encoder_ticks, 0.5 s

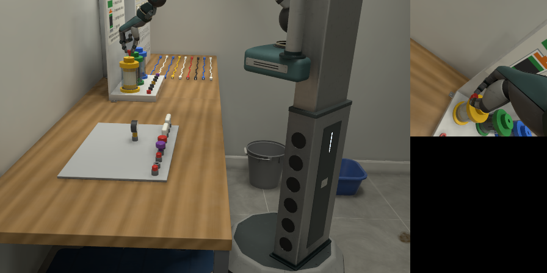R joints -36 36 93 14 0, 573 387 218, 0 0 -100, 81 58 0, 3, tips 15 34 124, 16 60 125, 7 45 62. Torso joints 727. Base. Camera -827 1379 518, 65 -67 -37, -71 -70 3
1642,2462,3106,2204,2051,3,15,34,124,16,60,125,7,45,62,727,0,0,2048

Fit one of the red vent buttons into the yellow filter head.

1697,2508,3034,2227,2049,0,17,47,120,18,48,121,7,44,63,727,0,0,2048
